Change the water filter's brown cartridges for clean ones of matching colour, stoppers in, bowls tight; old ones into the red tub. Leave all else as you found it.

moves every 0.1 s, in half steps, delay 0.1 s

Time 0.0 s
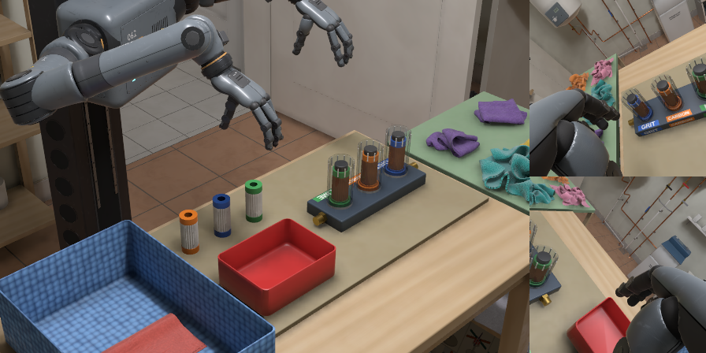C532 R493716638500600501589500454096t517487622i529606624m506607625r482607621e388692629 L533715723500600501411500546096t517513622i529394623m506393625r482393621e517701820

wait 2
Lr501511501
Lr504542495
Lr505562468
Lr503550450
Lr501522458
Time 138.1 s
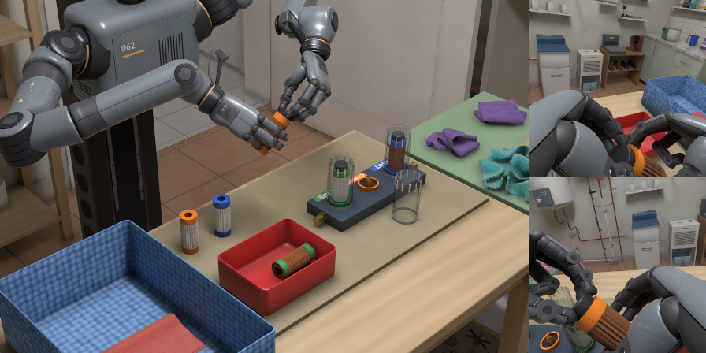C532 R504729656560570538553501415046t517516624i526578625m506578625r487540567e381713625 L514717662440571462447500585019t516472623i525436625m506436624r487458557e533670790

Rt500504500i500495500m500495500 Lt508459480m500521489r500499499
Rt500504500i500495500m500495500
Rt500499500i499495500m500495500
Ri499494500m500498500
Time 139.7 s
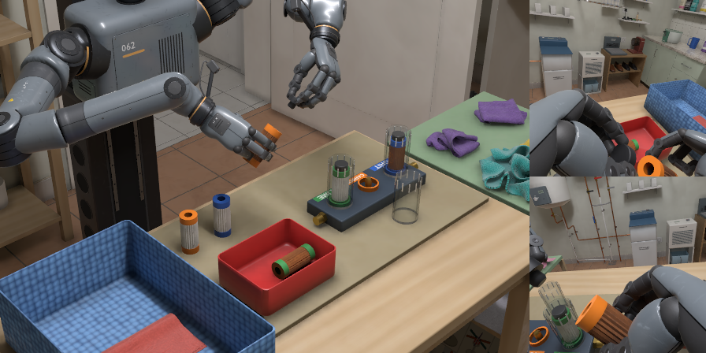C532 R499734651559571537553500415028t516524623i525568624m506568624r487541558e373713626 L518711665440570462447500585019t518472623i525436625m506436624r486457556e531671794

R478498399479494529500 L429522454513506482500e507464433
R481494394477492535500 L411532446516508475500e501454408
R483494393477492535500 L403536443516510468500e495454391
R483492395476492533500 L403538443517510466500e484456380
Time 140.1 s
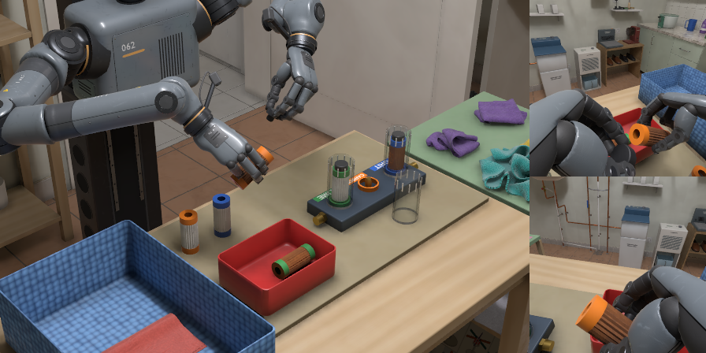C532 R494735629541587529557500418028t516524623i525568624m506568624r486542556e371706626 L505716656448580471451499587019t518472623i525436625m506436624r486457556e533664780

R483492395474492533500 L403538443517510466500e470460370
R483492395472494534500 L401542444514510465500e455466365
R486490396474494532500 L403548443514510465500e438472365
R486490402478494526500 L404552445514510465500e421480367
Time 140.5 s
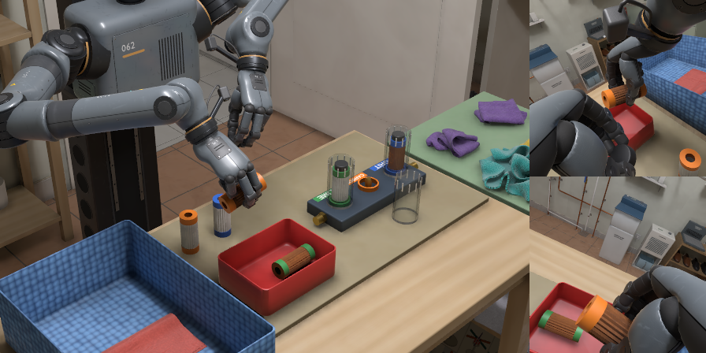C532 R490734605516598513561500421028t516524623i525568624m506568624r486542556e378702625 L484725643470594486457500591019t518472623i525436625m506436624r486457556e526655752

R489492416482496520500 L407556448514510465500e412494375
R490494440489498511500 L421560455510510470500e417508395
R493496466495498504500 L436562467507508478500e432518417
R499496485 L463550482504504488500e458520447
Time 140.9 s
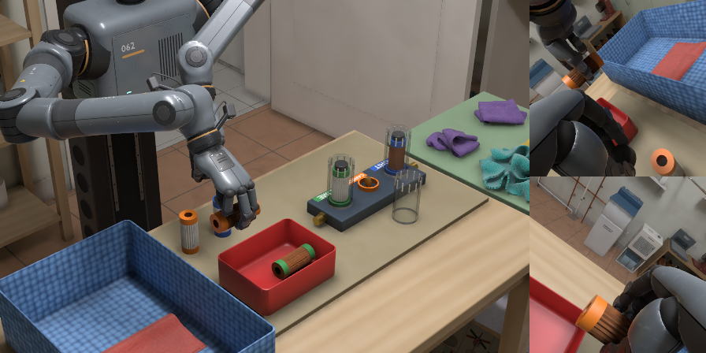C532 R487733587501600501564500423028t516524623i525568624m506568624r486542556e384699624 L466738632494600498464500593019t518472623i525436625m506436624r486457556e508653725

L485532495
L497514499
hold
Lt506459480i498525489
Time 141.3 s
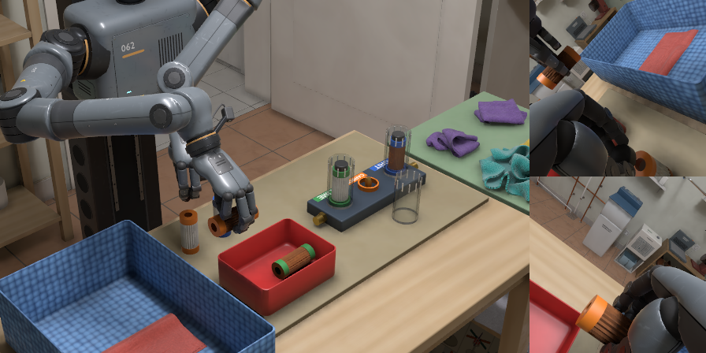C532 R486732585501600500565500424028t516524623i525568624m506568624r486542556e384699624 L460745629500600500466500594019t518472623i525436625m506436624r486457556e503656717

hold
L500504500
L501516497498500501500
L504528494496500500500
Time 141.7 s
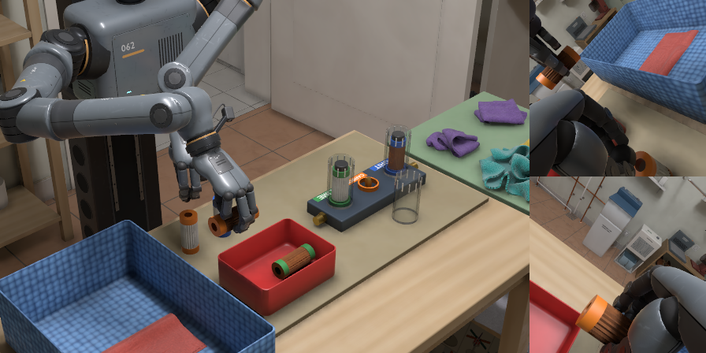C532 R486732585501600500565499424028t516524623i525568624m506568624r486542556e384699624 L460746629500600500466500594019t518472623i525436625m506436624r486457556e503657717

L502532495
L499530498498500501500
L500524500
L501518502
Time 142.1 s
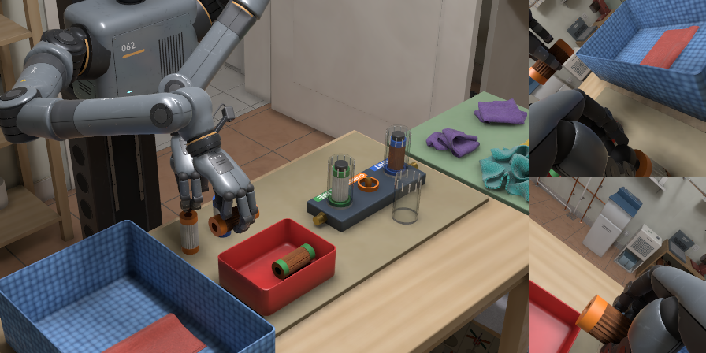C532 R486732585501600500565499424028t516524623i525568624m506568624r486542556e384699624 L461752628500600498466502594019t518472623i525436625m506436624r486457556e504661714

L500516500e495504493
L498516501
L499522503
L501528502
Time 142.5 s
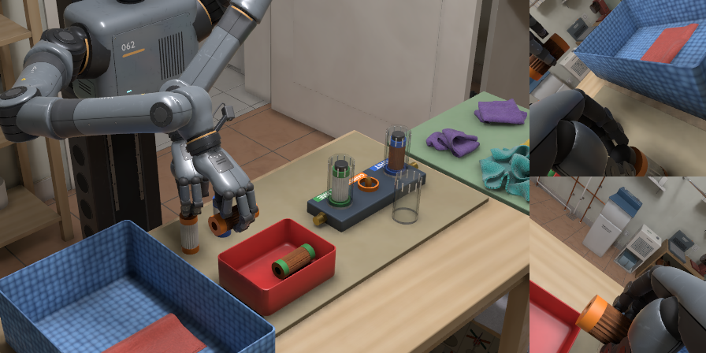C532 R486732585501600500565499424028t516524623i525568624m506568624r486542556e384699624 L461754628500600497466502594019t517472623i525437625m506436624r486457556e503662713

L501530502
R501502497 L501532502t505458479i498524490m500520490
L500530500
L500526500
